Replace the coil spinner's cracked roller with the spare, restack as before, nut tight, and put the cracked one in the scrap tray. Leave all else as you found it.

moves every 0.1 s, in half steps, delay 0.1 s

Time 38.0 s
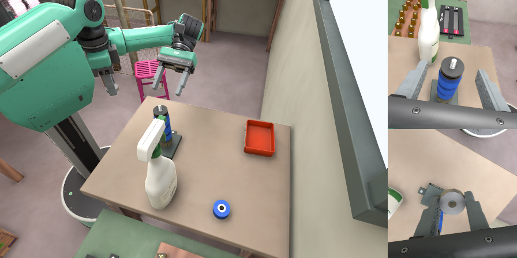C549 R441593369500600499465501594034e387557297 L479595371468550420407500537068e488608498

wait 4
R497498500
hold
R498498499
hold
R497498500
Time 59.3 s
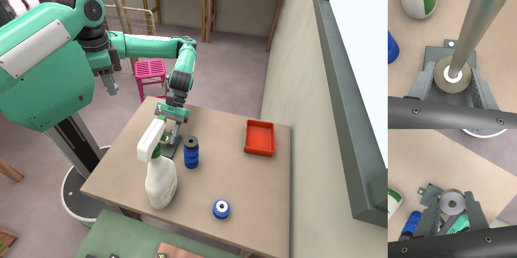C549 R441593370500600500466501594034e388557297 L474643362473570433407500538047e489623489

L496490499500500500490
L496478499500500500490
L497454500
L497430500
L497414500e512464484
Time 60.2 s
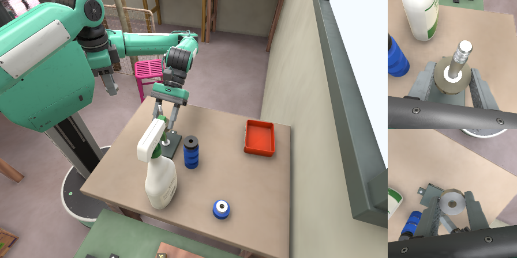C549 R441593370500600500466501594034e388557297 L474618362473570433407500538047e493612484

L496402499
L496404499
L497408500
L504424498500498500500
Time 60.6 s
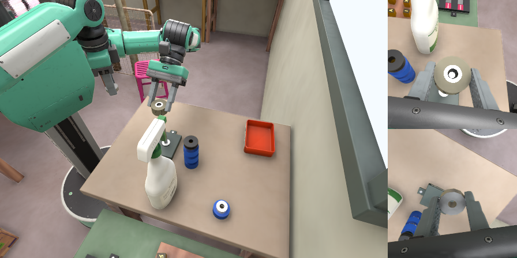C549 R441593370500600499466501594034e388557297 L474598362473570433407500538047e495604478

L514454499500492500500
L531484501502482501500e498482509
L550510501502472501500e496492520
L562526502503466500500
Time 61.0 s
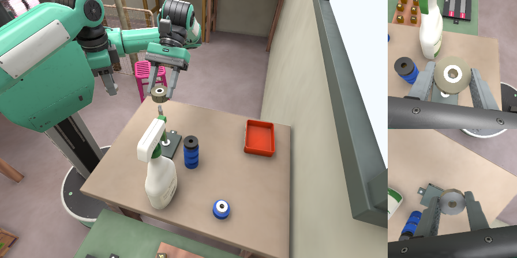C549 R441593370500600500466501594034e388557297 L479591362478570432404499529047e495600479

L567536503503462500500
L571538501503460500500
L571540504504460501500
L571538504504460501500
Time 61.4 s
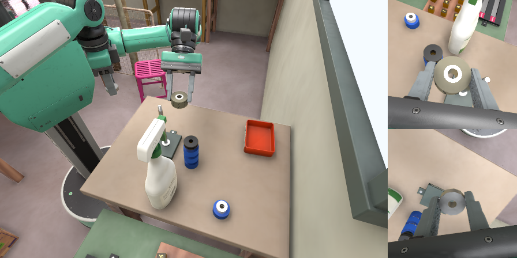C549 R441593370500600500466501594034e388557297 L494598362497571430400498503047e494601483

L571536504503462500500
L571538504503462500500
L570538505504460501500
L570538505504460501500
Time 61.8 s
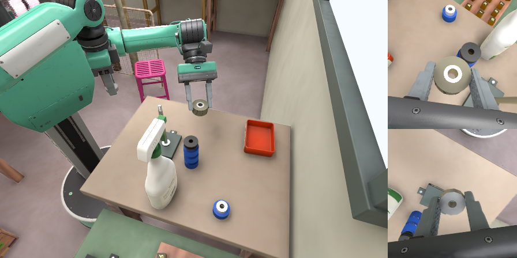C549 R441593370500600500466501594034e388557297 L508606363513573433402497479047e493602484

L570536505503462500500
L570538505503460500500
L567536505503462500500
L568536507504462501500
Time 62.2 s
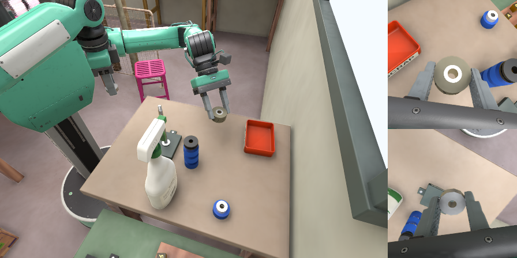C549 R441593370500600500466501594034e387557297 L525615364532575442414497449047e494604482

L567536508504460501500
L567536508503460500500
L567538508503460500500
L567536508504462501500e506504466
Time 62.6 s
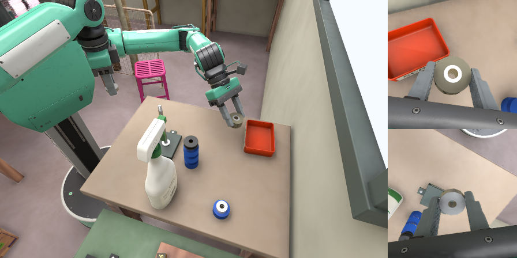C549 R441593370500600499466501594034e388557297 L540623366546577455432498427047e495606477

L567536508504462501500e506502463
L566534507503462500500
L559532509503464500500
L547524507503472500500
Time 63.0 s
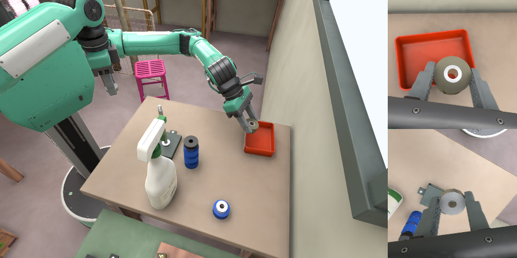C549 R441593370500600499466501594034e388557297 L554632368555578471455499411047e496607469

L530516505502480501500
L516508503500488500500
hold
hold
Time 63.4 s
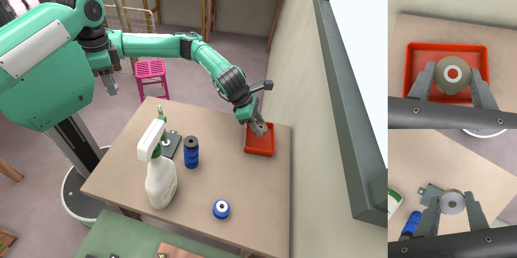C549 R441593370500600500466501594034e388557297 L561635369558579479467500406047e497608466

hold
L497504500
L499514502
L500532503
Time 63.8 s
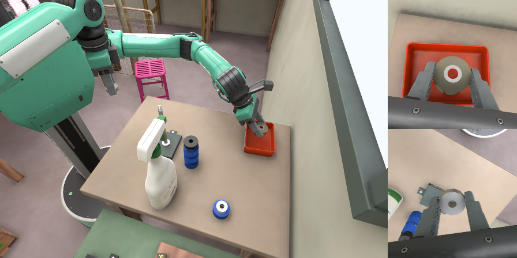C549 R441593370500600500466501594034e388557297 L561637369558579479466500406047e497608466

L503542503
L502542501
L499530502
L497522500
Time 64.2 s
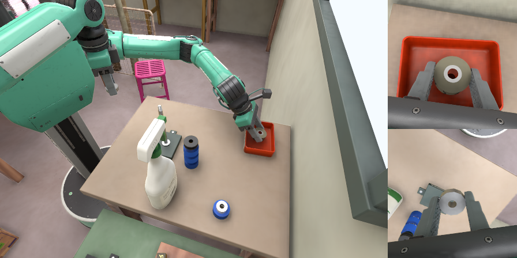C549 R441593370500600500466501594034e388557297 L562645369558579479466500406047e496611467

L497512500
L497506500
hold
hold
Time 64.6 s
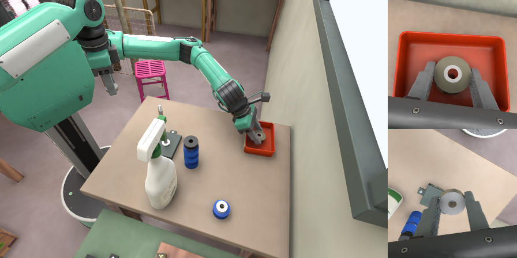C549 R441593370500600500466501594034e388557297 L562647369558579479466500406047e496613467

L497500500502500501510
L497500500502500501508
hold
L496496499
L494488500
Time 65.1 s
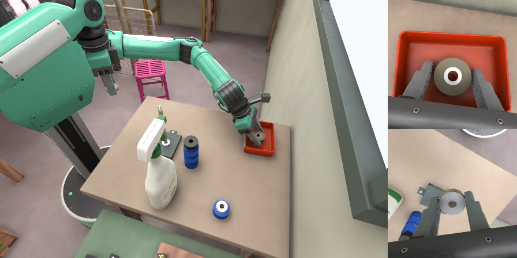C549 R441593370500600500466501594034e388557297 L562648369558579480466500406055e496613467

L492476501
L490460502
L486442501
L483442495498504499500
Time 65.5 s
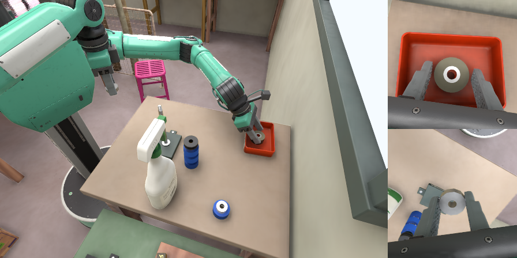C549 R441593370500600500466501594034e388557297 L561643370558579479466500406055e496610467

L481462486497514497500
L480484472494522498500
L477492459493530496500
L473496449491536495500
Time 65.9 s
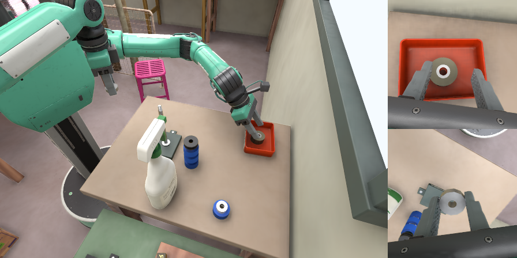C549 R441593370500600500466501594034e388557297 L557636366556577471456498410055e496610468

L470496447491538495500e500506497
L470496447490538496500
L468494448490538496500
L470498450491536495500
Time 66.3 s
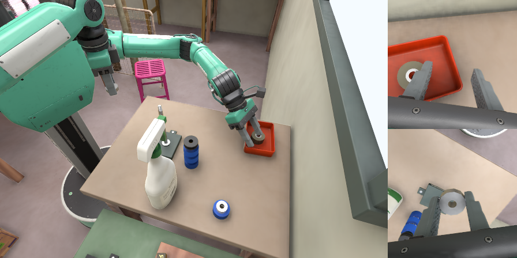C549 R441593370500600500466501594034e388557297 L552636355548573452433494426055e496611468

L470498450491536495500
L468498448490538496500
L467498450490538496500
L467502450491538495513
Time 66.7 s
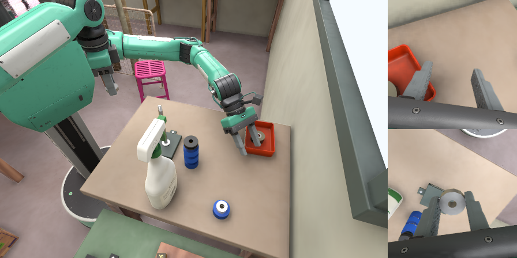C549 R441593370500600500466501594034e388557297 L547636345537569438418492443055e496613466

L467502453491536495500
L467506453490536496500
L466508454490538496500
L466510454491538495500
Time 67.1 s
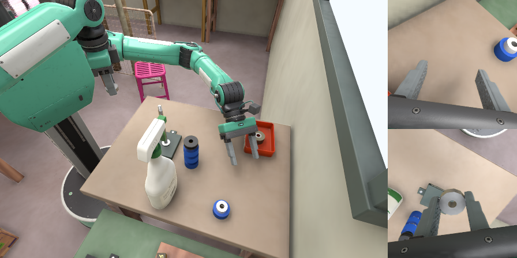C549 R441593370500600500466501594034e388557297 L540637335520564426406492467068e496617461

L464510456491536495500
L463510454490538496500
L466512457490538496500
L466512457491538495500
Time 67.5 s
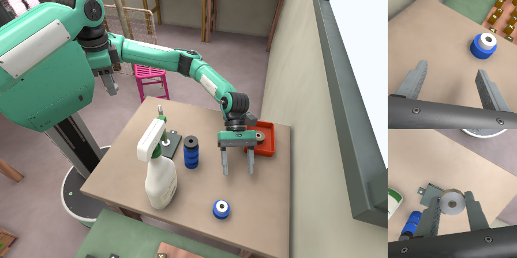C549 R441593370500600499466501594034e388557297 L533640325498557418400494499068e494624451

L465512458491536495500
L466512460491534495500
L466510463491534495500
L473508471493528496500
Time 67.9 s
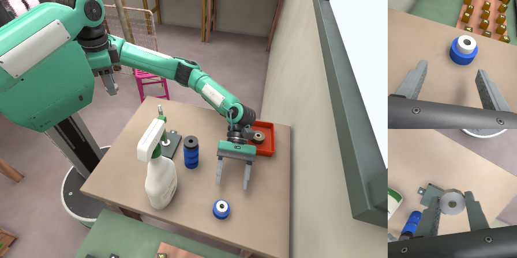C549 R441593370500600499466501594034e388557297 L527642317480553417402497522068e492628442

L480504480495518496500
L488502489498510499500
hold
hold
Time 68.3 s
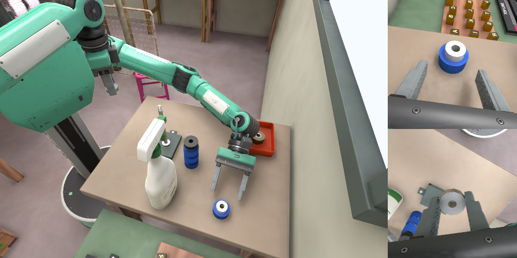C549 R441593370500600500466501594034e388557297 L524644312468550419407500536068e490629434

hold
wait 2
L494502489
L490506478
L483512464
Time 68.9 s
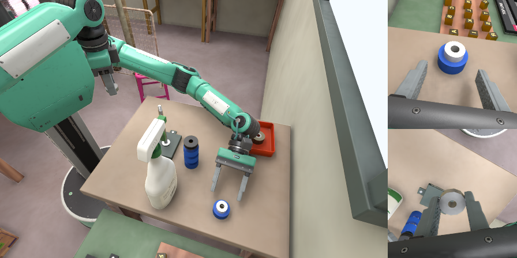C549 R441593370500600499466501594034e388557297 L523645311468550419407500536068e490629432

L479514457
L480514462
L485510471
L492504485
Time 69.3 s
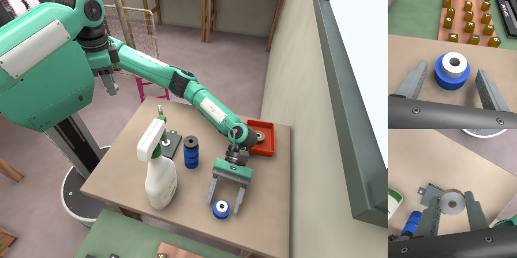C549 R441593369500600500466501594034e388557297 L520648303468550419407500536068e488629425

hold
hold
L497498503498500499460
L497498503498500499460
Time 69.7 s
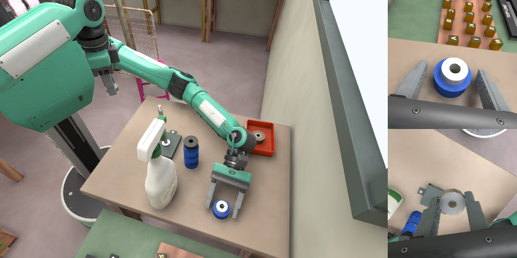C549 R441593370500600500466501594034e388556297 L520648302468550419407500536068e488629424

L497498500500500500460
L497498500500500500460
L497494500500500500490
L496484502500498500490
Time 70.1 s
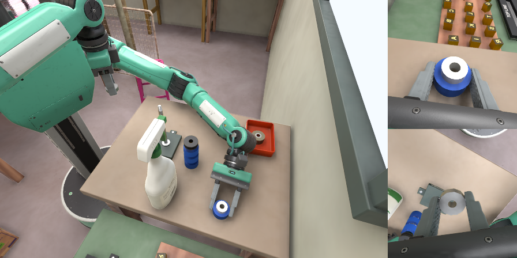C549 R441593370500600500466501594034e388557297 L520648302468550419407500536047e488629425

L496468505500500500490
L492446515
L486426528
L479414545
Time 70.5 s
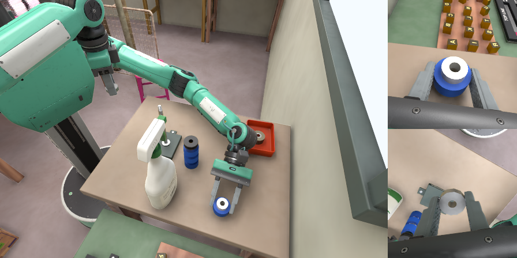C549 R441593370500600500466500594034e388557297 L519641303469550419407500536047e490626429

L474408557
L472404563
L472406563
L473404561
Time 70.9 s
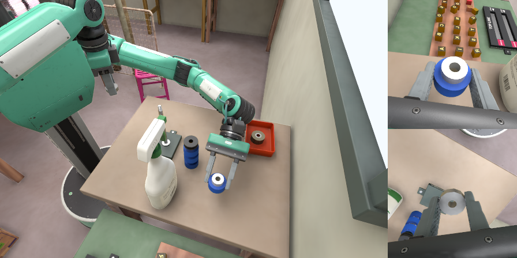C549 R441593370500600500466501594034e388557297 L514622315469550419407500536047e494620442

L472402563
L470404564500502500500
L466412566e508462552
L451428568
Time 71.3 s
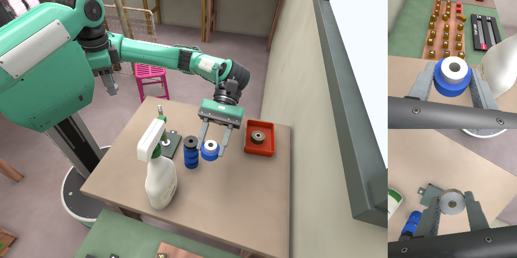C549 R441593370500600500466501594034e388557297 L509603329469550419407500537047e497612454

L434448572
L420466573
L413480572
L410490573
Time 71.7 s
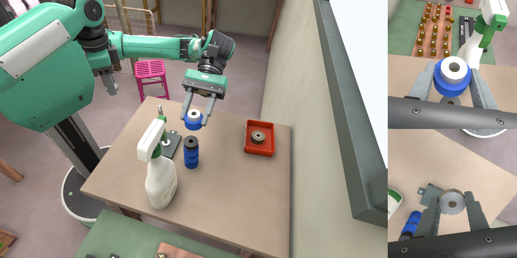C549 R441593370500600500466500594034e388557297 L495593344469550419407501536047e496610470

L411492571
L419496562
L432500550500504500500
L454508534
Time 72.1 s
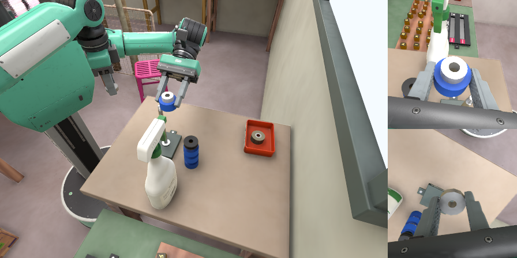C549 R441593370500600500466501594034e388557297 L479593358469550419407501536047e493610483

L473512519
L488510508
hold
hold
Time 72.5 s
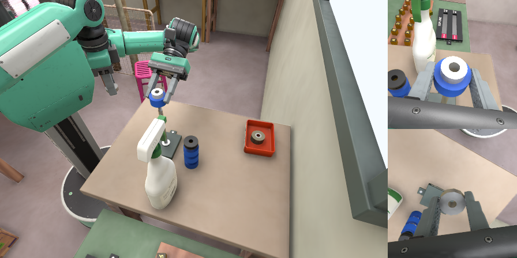C549 R441593370500600500466501594034e388557297 L474595361468550420407501538047e492611487

hold
L497502500
L497508500
L497518500
L497522500
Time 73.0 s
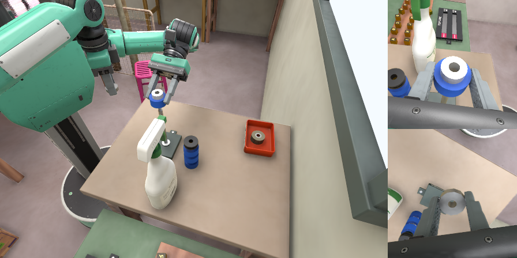C549 R441593370500600500466501594034e388557297 L474596361468550420407501538047e492612487

L497524500
L496524499
L496522499
L496516499
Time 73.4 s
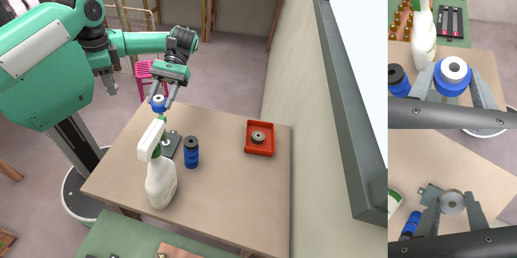C549 R441593370500600500466501594034e388557297 L474601361468550420407501538047e491614489

L497508500
Le500496503
hold
hold
